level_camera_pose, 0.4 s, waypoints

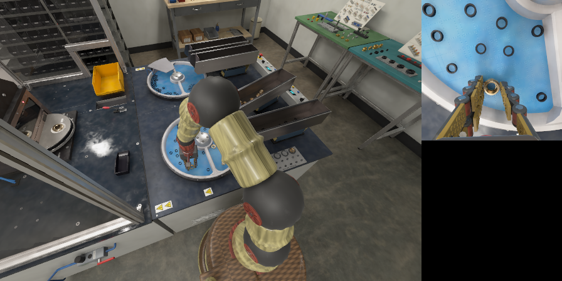R -110 875 443, 1 100 0, 99 -1 13, 29. Base. Camera 902, 0 81 58, 100 0 0
R473719361501600500599499513029 B500500500

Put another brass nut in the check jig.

R473714361500600500599500513021 B499500500
